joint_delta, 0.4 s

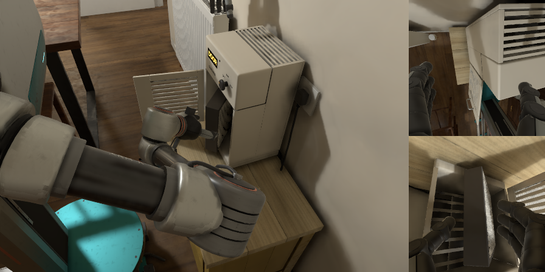R joints 62 20 -121 112 -7 -63 6, 486 53 165, 62 42 -66, -58 82 -2, 65, tips 0 -43 145, 23 40 147, 0 40 147, -23 40 147. L joints 79 45 -62 71 -90 99 -72, 634 290 432, 2 -27 -96, -13 -96 26, 126, tips 0 76 145, 23 -74 147, 0 -74 147, -23 -74 147. Torso joints 579. Base. Camera 290 -555 782, 22 67 -71, 95 -31 0

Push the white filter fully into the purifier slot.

R427389515420561395545488t500507500i500493500m500493500r500493500 L501500500499500501500500 B500500500
